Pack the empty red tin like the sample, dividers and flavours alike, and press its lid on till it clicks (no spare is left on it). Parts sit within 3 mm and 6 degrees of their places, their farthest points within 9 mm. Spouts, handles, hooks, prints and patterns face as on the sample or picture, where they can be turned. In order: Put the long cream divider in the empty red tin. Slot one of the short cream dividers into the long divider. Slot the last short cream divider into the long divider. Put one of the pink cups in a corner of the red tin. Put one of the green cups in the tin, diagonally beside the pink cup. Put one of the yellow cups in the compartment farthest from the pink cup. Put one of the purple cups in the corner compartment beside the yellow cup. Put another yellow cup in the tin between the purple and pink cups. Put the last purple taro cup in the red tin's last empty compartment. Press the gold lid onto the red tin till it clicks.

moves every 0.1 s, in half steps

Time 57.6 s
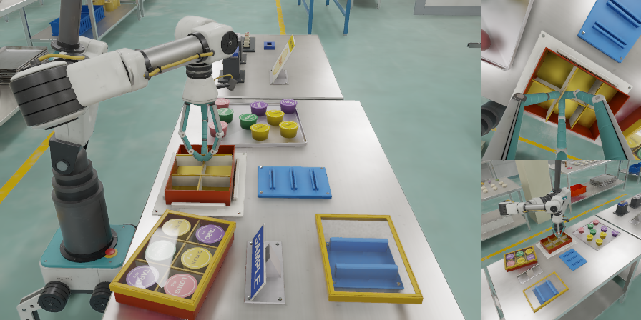C529 R476633494500600495495495400003t500492698i506505699m495505699e420566429

R498476500512500500500t500499500i501500500m498500500
R498468500516498499500t500495500i505502500m494502500
R499468504520498501500t500489501i510504500m490504500
R499472508520498499500m491504500
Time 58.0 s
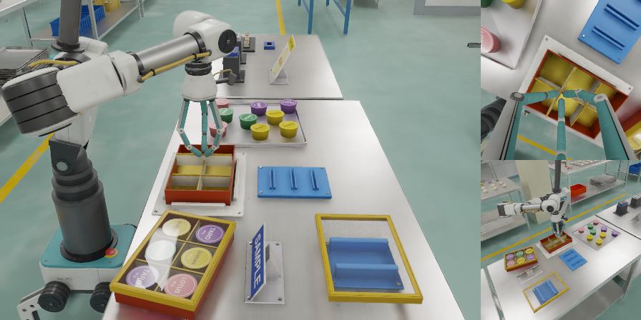C529 R476629494500600504495504400014t500486699i511507699m489507699e416568427

R500486512518498499500t500495501
R500498512512498500500
R497508509i501500500m499500500
R499514504
